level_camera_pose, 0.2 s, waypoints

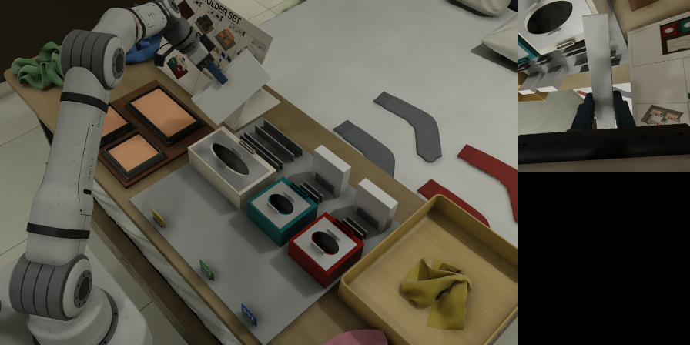R -98 917 1110, 59 81 -4, -30 27 91, 25. Camera 1145, 0 76 65, 100 0 0
R475729528559581496470527591025

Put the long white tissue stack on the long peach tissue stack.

R467731530566575504450540577018
